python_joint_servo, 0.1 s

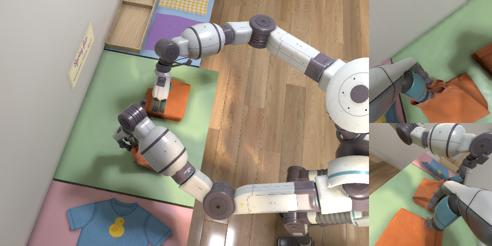R joints 120 38 -79 76 112 -71 -51, 856 -119 875, 0 0 -100, 9 100 0, 29, tips 21 33 154, 30 83 154, 6 83 155. L joints 104 12 -41 61 41 -105 29, 924 84 843, -45 0 -89, -89 -1 45, 0, tips 19 -47 154, 29 -66 155, 6 -65 155. Torso joints 284. Base. Camera 654 874 2389, 5 -52 -85, -98 -19 6
right.servo_j([2.096, 0.657, -1.384, 1.327, 1.950, -1.241, -0.887])
right.gripper.move(0.029)
right.move_thumb(0.021, 0.033, 0.154)
right.move_index(0.030, 0.083, 0.154)
right.move_middle(0.006, 0.083, 0.155)
left.servo_j([1.820, 0.212, -0.713, 1.065, 0.717, -1.826, 0.500])
left.gripper.move(0.000)
left.move_thumb(0.019, -0.047, 0.154)
left.move_index(0.029, -0.066, 0.155)
left.move_middle(0.006, -0.065, 0.155)
torso.move(0.284)
base.move(0.000, 0.000, 0.000)

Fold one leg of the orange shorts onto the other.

right.gripper.move(0.030)
left.servo_j([1.862, 0.206, -0.785, 0.970, 0.785, -1.782, 0.491])
left.move_thumb(0.026, -0.080, 0.139)
left.move_index(0.028, -0.042, 0.145)
left.move_middle(0.007, -0.054, 0.150)
